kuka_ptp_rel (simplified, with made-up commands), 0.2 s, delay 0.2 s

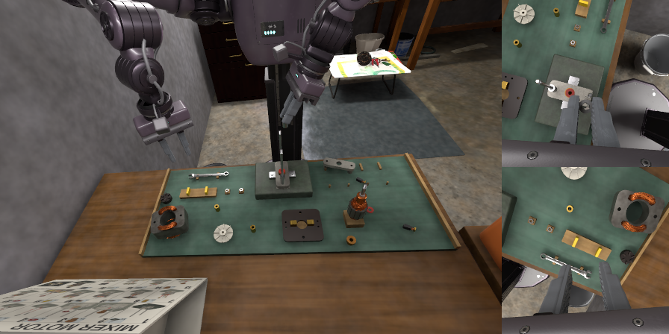R joints 126 52 -125 107 -78 19 -71, 466 -275 228, 0 0 -100, 53 -85 0, 29. L joints 112 39 -102 131 -54 7 -73, 365 -8 242, 9 -44 -89, -98 -20 0, 13. Torso joints 749. Base. Camera 879 -22 623, -66 -13 -74, -6 99 -13

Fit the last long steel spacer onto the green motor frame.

R: PTP_REL {A1 0.02, A2 0.10, A3 -0.03, A4 0.03, A5 0.00, A6 -0.02, A7 -0.07}
L: PTP_REL {A1 -0.15, A2 -0.29, A3 -0.09, A4 0.03, A5 0.09, A6 -0.34, A7 0.17}
L: GRIP(8.9)
